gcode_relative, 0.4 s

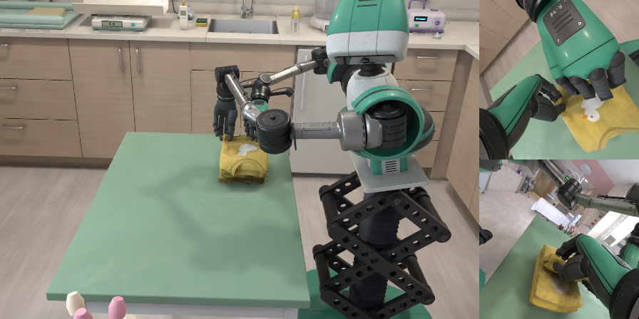R 376 -104 112, 2 47 -88, 11 88 46, 3, tips 17 43 122, 23 62 126, 4 60 126, -13 55 122, -27 56 109. L 480 -102 111, 1 46 -89, -1 89 46, 3, tips 16 -41 123, 19 -59 126, 4 -57 126, -13 -51 122, -28 -53 109. Base. Camera 441 1491 850, 0 -89 -46, -100 -2 3

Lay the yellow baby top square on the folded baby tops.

T1 G91 G1 X0.0 Y-3.3 Z-12.6 A0.0 B0.0 C0.0 S0.0
T2 G91 G1 X-0.4 Y-3.5 Z-12.6 A0.7 B0.0 C0.0 S0.0
